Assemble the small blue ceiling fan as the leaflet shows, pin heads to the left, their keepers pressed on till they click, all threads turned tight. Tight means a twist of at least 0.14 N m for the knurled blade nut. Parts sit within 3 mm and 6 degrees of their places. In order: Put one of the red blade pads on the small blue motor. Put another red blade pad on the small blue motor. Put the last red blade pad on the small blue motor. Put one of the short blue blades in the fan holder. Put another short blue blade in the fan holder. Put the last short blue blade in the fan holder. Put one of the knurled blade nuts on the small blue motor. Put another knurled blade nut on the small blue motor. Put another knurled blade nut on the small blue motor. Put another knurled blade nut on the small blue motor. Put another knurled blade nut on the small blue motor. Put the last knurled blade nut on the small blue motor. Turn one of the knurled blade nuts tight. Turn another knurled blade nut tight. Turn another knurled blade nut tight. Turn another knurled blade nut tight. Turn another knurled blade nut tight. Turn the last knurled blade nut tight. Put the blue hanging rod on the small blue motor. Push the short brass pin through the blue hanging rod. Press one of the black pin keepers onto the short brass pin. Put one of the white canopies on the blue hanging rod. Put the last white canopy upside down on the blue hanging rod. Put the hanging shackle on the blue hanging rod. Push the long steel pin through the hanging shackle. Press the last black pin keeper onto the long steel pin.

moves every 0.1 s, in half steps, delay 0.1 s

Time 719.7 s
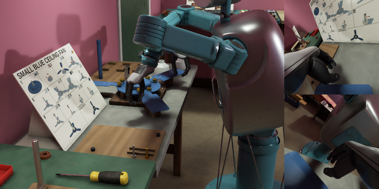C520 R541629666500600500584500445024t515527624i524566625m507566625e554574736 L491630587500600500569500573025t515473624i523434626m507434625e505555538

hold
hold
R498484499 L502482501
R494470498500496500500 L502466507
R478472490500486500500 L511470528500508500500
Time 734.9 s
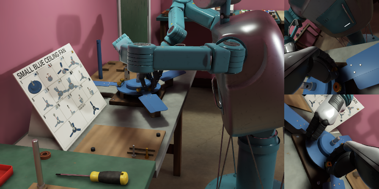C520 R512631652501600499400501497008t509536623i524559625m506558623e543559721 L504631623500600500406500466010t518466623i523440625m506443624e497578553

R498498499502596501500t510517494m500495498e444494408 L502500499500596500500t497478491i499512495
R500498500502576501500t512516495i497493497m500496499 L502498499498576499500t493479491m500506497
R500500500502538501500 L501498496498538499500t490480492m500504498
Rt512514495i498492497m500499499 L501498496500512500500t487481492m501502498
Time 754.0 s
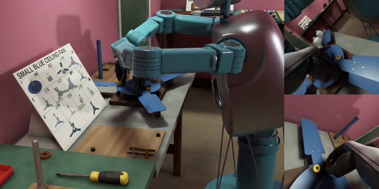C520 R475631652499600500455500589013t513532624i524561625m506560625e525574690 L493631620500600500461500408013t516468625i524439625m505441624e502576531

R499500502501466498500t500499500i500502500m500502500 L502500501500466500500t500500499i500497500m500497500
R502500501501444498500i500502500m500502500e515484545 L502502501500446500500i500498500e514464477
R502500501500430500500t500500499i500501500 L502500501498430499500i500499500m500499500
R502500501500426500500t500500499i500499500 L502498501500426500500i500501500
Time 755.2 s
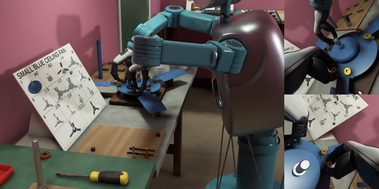C520 R475631652500600501409500459019t514529623i524563625m506563625e539574722 L493631620500600501590500456016t515469624i524438625m505438624e500568540

R498500501498416499500t501500501 L499502502498416499500
R498498499500416500500t501500501i500501501e489552493 L500502500498414499500e491494589
R500500500500410500500e478568473 L500502500498410499500e500474593
R500502500500404500500 L500500500498404499500e514448595
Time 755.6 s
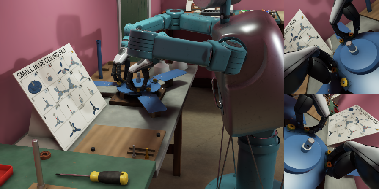C520 R475630652500600501450501414020t514529624i524564625m506564625e537583720 L493631620500600501599499517016t515469624i524438625m505439624e498565558

R500502500500398500500 L500498500498398499500e516466589
R501500498500398500500 L501498498498398499500e517478577
R501502498500430500500m501501501 L500502500498432499500
L500498500499472502500e507488519
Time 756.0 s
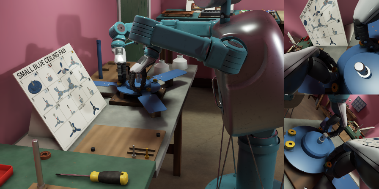C520 R475630652500600499518499402019t515529624i524564626m506563625e529587705 L493631620500600500563500577016t515469624i524438625m505439624e501559573

R500500500
R500500500502500501500 L500500500
hold
R500500500
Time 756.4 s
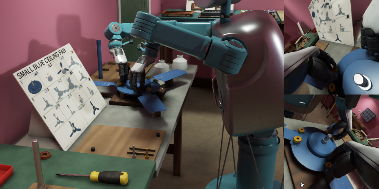C520 R475631652500600500524500403020t515529624i524564626m507565626e529586704 L493631620500600500559500581016t515469624i524438625m505439624e502559574

hold
Rt500506500i500494500m500494500 L500500500500502500500t500497501i500503501m501503501
R499500502500502500500 L500500500500504500500
R499500502500506500500t501502499i500498499m500499499 L498500499500506500500t500501500i500499500m501498501
R500500500500508500500t501508497i499498498m499498498 L500500500500508500500t501491497i499503498m500502498
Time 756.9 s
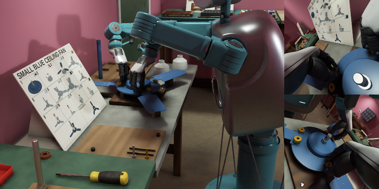C520 R475630652500600500523500403014t515531625i524560626m507561626e529586705 L493631620500600500560500580014t515468625i524439626m506440625e501558573

R500500500500512500500t502512496i499496498m499496497 L500500500500512500500t502482493i498507497m500506496
R501500498500520500500t502516495i499493498m499493497 L500500500500520500500t502477491i498510496m499510495
R501500498500542500500t502517495i499492498m500492497 L498498499500540500500
R498500499500574500500t502517494i499492497 L498498499500572500500t502477490i498512495m499511495
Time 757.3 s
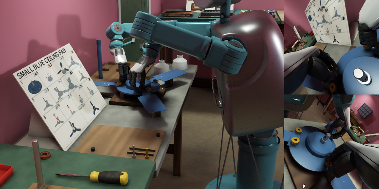C520 R475631652500600500510500400011t515533624i524559625m506561624e532587710 L493631620500600500570500571010t516466623i523440625m506441624e501558571

R500498500500592500500t502519493i498491497m500492497 L498498499500592500500t502476490i498511496e499480434
R501498498499594502500t503520492m500491496 L498498499500594500500i498512496
R499498498498590501500t503522492i497490496m499490496e527460538 L498498499500590500500t502476490
R499498498498586499500i498489496 L498498499500588500500
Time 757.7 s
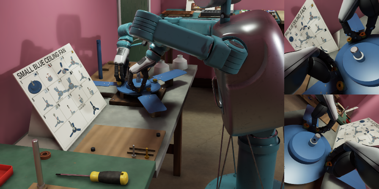C520 R475631652500600501448501415010t514534624i524559625m506560624e539582722 L493631620500600500599500515010t516465623i523440625m505442624e501555556

R498498499498586499500t503521492i498490496e505472505 L498498499502586501500e509504411
R498500499498590499500t504520493i498491497m500492497 L498498499502590501500t501478491i499511496m501509496
R498498499500596500500t504518493i498492497 L498498499500596500500
R498498499500596500500t504517494i498493498m500493497 L498498499500596500500t501479492i499510497m500508497e521510423
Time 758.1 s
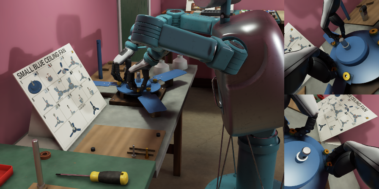C520 R475631652501600500407501463010t513534624i524558625m506559625e538577720 L493631620500600499588500452010t516466623i523440625m506441624e504558537

R498498501499588502500t504516495 L499498502501586498500i498509497e520494449
R498498501500578500500m500493497e482492468 L499498502501576498500t501481493i498509497e518484472
R498500501500572500500t503515495m500494497 L500500500502572499500t501482493m500508496
R498500501502570499500t503514495i499493497 L499498502502568501500t501482494i499508497e498518485
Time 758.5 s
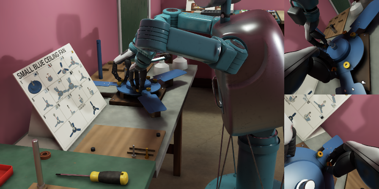C520 R475631652500600499403500523010t514534624i524559625m506559625e532576710 L493631620500600499544499410010t515466623i523440625m505441624e508556530

R498498501502566499500e472498443 L499498502502564501500t501483494m501507497e490554483
R499498502501566498500i499494498m500495498 L499498502500564500500e483578487
R499498502500576500500t503517495 L499498502499576502500e477598500
R500500500502586501500t504519493i498493497m500494497e477490422 L499498502500588500500e475594522
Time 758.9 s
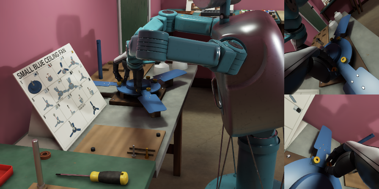C520 R475631652500600499432501573010t514533624i524558625m506559625e527576698 L493631620500600499489499401011t515467624i524441625m506441624e504571528

R500500500502568499500i498491497m500492497e486478434 L502498501502570499500
R501498502500532500500t504518494 L502498501502534501500
R501498502500508500500
hold
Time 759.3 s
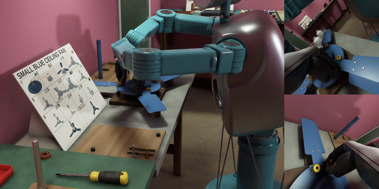C520 R475631652500600500457500590010t514534624i524558625m506559625e525573690 L493631620500600501459501409011t515466624i524441625m506441624e502578531

Rt503516495i498493497m500494497 Li498506498
R499498502500498500500t501508498i499497499m500497499 L501498502498498499500t500492498i499503499m500503499
R499500502500496500500t500500499i500501500m499500500 L502498501498496499500t500501500i501500500m500499500
R500500500500488500500t500499500m500501500 L502500501500488500500i500499500
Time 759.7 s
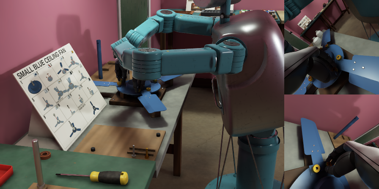C520 R475631652500600500456500590011t514533624i524558625m506559625e525573690 L493631620500600500459500409012t515467624i524441625m506441625e502578531

R500500500500478500500t500499500i500502500m500502500 L502500501500478500500t500501500i500498500m500498500
R500500500500458500500t500499500i500502500m500503500 L500500500500458500500t500501500i500497500m500498500
R500500500500436500500t500498500i500503500m500503500 L500500500500436500500m500498500e515462475
R502500501500424500500e522486566 L500500500500424500500t501501499i500499500m500498500
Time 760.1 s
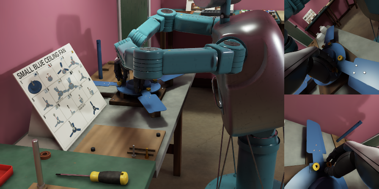C520 R475631652500600500431500572017t514530624i524561625m505562625e527572697 L493631620500600500489500401017t515470624i524438625m506438625e504574527

R501500502500422500500 L502500501500424500500
R500498500498424499500t501500500i500502500 L502500499501424498500e505486495
R500502500499424498500m501501500 L502500499501424498500
R500502500500418500500e532504560 L498500499500416500500m500499500
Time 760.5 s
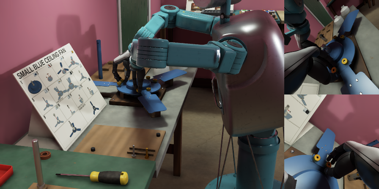C520 R475631652500600500403500523020t514529624i524564625m506564625e533571711 L494631620501600500544499410019t516471623i524437625m507437625e505569526

R500500500500412500500t501500500 L499498502500410500500t500500501
R499498502498410499500 L499498502500408500500
R499500502498412499500e527504538 L498500501500410500500
R499500502498414499500 L498500501499412502500i500499500
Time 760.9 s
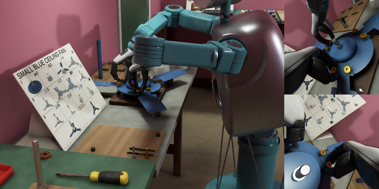C520 R475631652500600501406500467020t515529624i524564625m506564625e539573721 L493631620501600500586499448019t515471624i524437625m507436625e501568538

R498498499498418499500 L500500500499416502500
R498500499500420500500 L500502500498418499500i500498501
R498500499500416500500e485560486 L500502500499414498500m500499501e493492587
R500500500500408500500 L502500501498408499500e506460595
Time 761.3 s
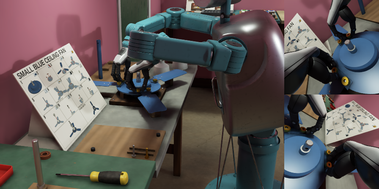C520 R475630652500600501441501419020t515529624i524564625m506564625e538580721 L493631620500600500600500508020t515471624i524436625m507436625e498567555

R499502502500400500500 L502500501498402499500e515452593
R500500500500396500500 L500500500498396499500e517466583
R501500496500408500500 L500500500500410500500e516478564
R503502497500448500500 L500498500500450500500
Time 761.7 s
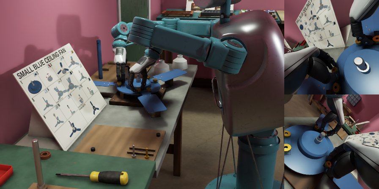C520 R475630652500600500509499400020t515529624i524564625m506563625e530586707 L493631620500600500570500572021t515471624i524435626m507435626e501560572

Rm500502501 L500498500
R499500502502498501500
hold
hold
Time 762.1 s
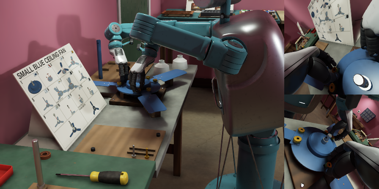C520 R475631652500600499524499403021t515529624i524564625m506565626e529586704 L493631620500600500559500581021t515471624i524435626m507435626e501559573

hold
R500500500502502501500t500501500i500499500m500498499 L500500500500502500500t500498500i500503500m500503500
R500500500502504501500t500505500i500496500m500494500 L500500500500504500500t500495500i500506500m500506500
R500500500500508500500m500495500 L500500500500506500500
R500500500500510500500t500504500i500495500m500496500 L500500500500510500500t500498499i499502499m500501499
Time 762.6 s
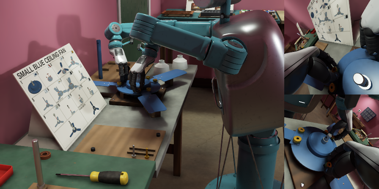C520 R475631652500600500522500402016t515531624i524562625m506561625e529586705 L493631620500600500561500579015t516469625i524439626m507439626e501559573

R500500500500516500500t501506498i499498499m500498498 L500500500500518500500t500490497i499505498m500504497
R500500500500530500500t502515495i498495498m500495497 L500500500500530500500t501482494i498508497m499508496
R500500500500560500500t503521492i498492497m500492496 L500500500500558500500t502478492i498511496m499510496
R500500500499588502500i498491497 L500500500500588500500t502477491i498511496m499510496e500478444
